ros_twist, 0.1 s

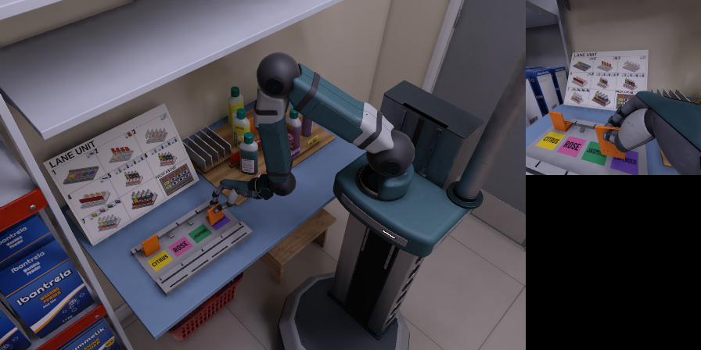R 357 -356 982, 69 -14 -71, -9 -99 11, 0, tips 15 40 123, 21 53 125, 4 54 125. Base. Camera 827 365 2022, -47 -51 -72, -74 67 1

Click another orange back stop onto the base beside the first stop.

twist: {linear: {x: 0.000, y: -0.005, z: -0.002}, angular: {x: 0.00, y: 0.00, z: 0.00}}
gripper: {position: 0.000}
thumb: {thumb_x: 0.000, thumb_y: 0.000, thumb_z: 0.000}
index: {index_x: 0.000, index_y: 0.000, index_z: 0.000}
middle: {middle_x: 0.000, middle_y: 0.000, middle_z: 0.000}
cmd_vel: {linear: {x: 0.101, y: 0.000}, angular: {z: 0.01}}
